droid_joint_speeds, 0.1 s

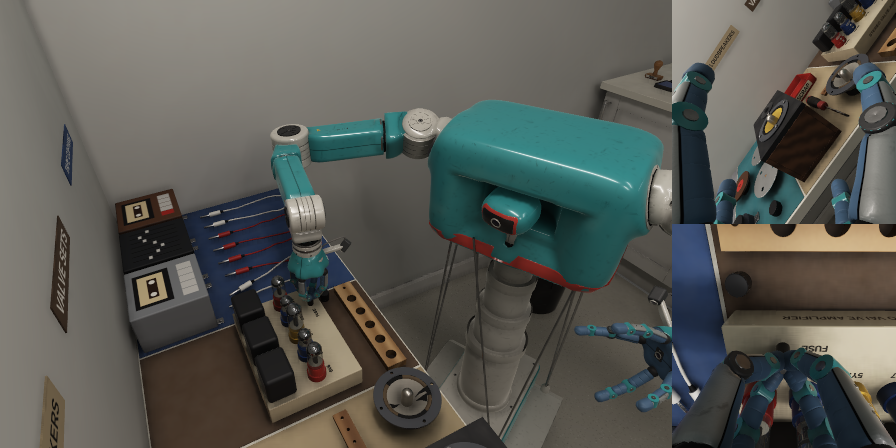R joints 68 66 -61 107 86 -90 35, 459 -294 82, 3 -2 -100, 94 34 2, 1, tips 0 -6 122, 5 0 123, 0 8 122, -9 0 123. L joints -11 39 16 143 -98 43 -120, 376 256 197, 72 -69 -7, -69 -71 -11, 126, tips 0 73 123, 73 0 123, 0 -73 123, -73 0 123. Torso joints 381. Base. Camera 942 219 783, -61 -53 -59, -63 77 -5

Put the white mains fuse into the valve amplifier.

[0.01, 0.00, 0.00, -0.01, 0.00, -0.01, -0.01, 1.00, 0.005, -0.035, 0.020, 0.056, 0.000, 0.036, 0.005, 0.050, 0.030, -0.065, 0.005, 0.045, 0.00, 0.00, 0.00, 0.00, 0.00, 0.00, 0.00, 0.00, 0.000, 0.000, 0.000, 0.000, 0.000, 0.000, 0.000, 0.000, 0.000, 0.000, 0.000, 0.000, 0.000, 0.000, 0.000, 0.00]
